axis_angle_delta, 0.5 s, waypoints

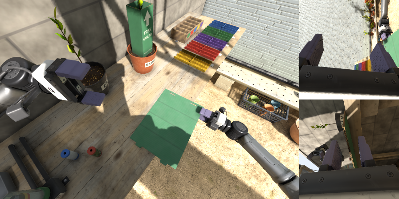R 501 -292 2, 58 81 0, 0 0 -100, 35. L 419 127 352, -26 -97 0, 0 0 -100, 94. Base. Head -3 57. Camera 230 -4 578, 54 -3 -84, -5 -100 0

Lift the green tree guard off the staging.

right position: 1.8 2.5 0.0
left position: 0.0 0.0 0.0
head: -0.1 0.0
